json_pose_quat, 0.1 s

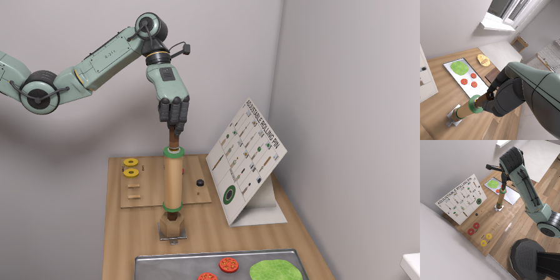R 667 -381 1152, 0 0 -100, -10 -100 0, 10, tips 19 35 148, 21 74 150, 9 54 76, -13 51 68. Camera 192 -1276 1643, 49 74 -46, 85 -52 6
{"arm": {"position": [0.667, -0.381, 1.152], "rotation": [0.002, 0.999, -0.048, -0.001], "gripper": 0.010, "thumb": [0.019, 0.035, 0.148], "index": [0.021, 0.074, 0.150], "middle": [0.009, 0.054, 0.076], "ring": [-0.013, 0.051, 0.068]}}

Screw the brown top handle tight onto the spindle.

{"arm": {"rotation": [-0.001, 0.998, -0.056, 0.002], "gripper": 0.000, "thumb": [0.020, 0.037, 0.148], "index": [0.021, 0.072, 0.150]}}
